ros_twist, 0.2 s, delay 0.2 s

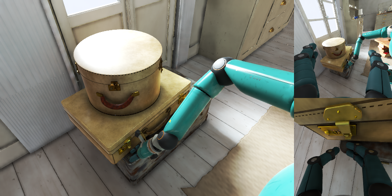R 623 -30 296, 55 32 -77, 23 -94 -23, 16, tips 0 -17 145, 12 16 147, -12 16 147. L 400 306 846, 48 -88 -7, -87 -45 -21, 126, tips 0 75 145, 12 -74 147, -12 -74 147. Camera 260 187 1019, 55 -48 -68, -67 -74 -3

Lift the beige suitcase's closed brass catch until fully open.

right_twist: {linear: {x: 0.011, y: 0.000, z: 0.028}, angular: {x: 0.00, y: 0.00, z: 0.00}}
right_gripper: {position: 0.016}
right_thumb: {thumb_x: 0.000, thumb_y: 0.000, thumb_z: 0.000}
right_index: {index_x: 0.000, index_y: 0.000, index_z: 0.000}
right_middle: {middle_x: 0.000, middle_y: 0.000, middle_z: 0.000}
left_twist: {linear: {x: 0.000, y: 0.000, z: 0.000}, angular: {x: 0.00, y: 0.00, z: 0.00}}
left_gripper: {position: 0.126}
left_thumb: {thumb_x: 0.000, thumb_y: 0.000, thumb_z: 0.000}
left_index: {index_x: 0.000, index_y: 0.000, index_z: 0.000}
left_middle: {middle_x: 0.000, middle_y: 0.000, middle_z: 0.000}
